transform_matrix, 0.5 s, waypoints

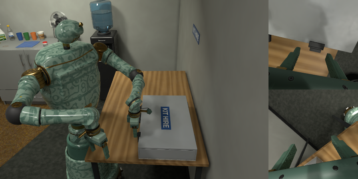R 519 -241 215, 14 1 -99, -99 0 -14, 90. L 501 54 124, 1 1 -100, 56 -83 0, 65. Base. Camera 1133 -685 997, -55 65 -52, 78 63 -5
right matrix: 0.003 -0.990 0.140 0.519 -1.000 -0.002 0.007 -0.241 -0.006 -0.140 -0.990 0.215; gripper: 0.090
left matrix: 0.827 0.562 0.007 0.501 0.562 -0.827 0.006 0.054 0.009 -0.001 -1.000 0.124; gripper: 0.065
base: 0.000 0.000 0.000

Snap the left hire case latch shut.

right matrix: 0.003 -0.990 0.140 0.519 -1.000 -0.002 0.007 -0.242 -0.006 -0.140 -0.990 0.215
left matrix: 0.827 0.562 0.007 0.379 0.562 -0.827 0.006 0.195 0.009 -0.001 -1.000 0.128
